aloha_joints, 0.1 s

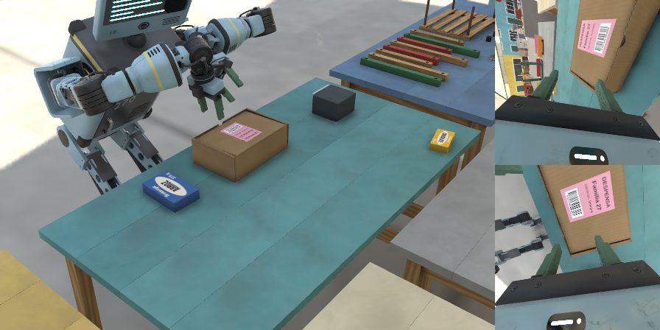R joints 145 21 -84 80 110 -95 -23, 558 -54 178, 1 21 -98, 100 -6 0, 64. L joints 147 35 -89 136 53 -94 5, 511 102 174, 85 -5 -52, -52 5 -85, 70. Torso joints 250. Base. Camera 1654 -1156 990, -55 63 -54, 76 65 -1
[2.563, 0.618, -1.548, 2.374, 0.919, -1.646, 0.090, 0.64, 2.534, 0.367, -1.459, 1.404, 1.926, -1.650, -0.402, 0.58, 0.250, 0.000, 0.000, 0.000]

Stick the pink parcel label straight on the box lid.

[2.605, 0.808, -1.507, 2.349, 1.094, -1.508, -0.129, 0.64, 2.556, 0.513, -1.464, 1.502, 1.961, -1.645, -0.393, 0.64, 0.249, 0.000, 0.000, 0.000]
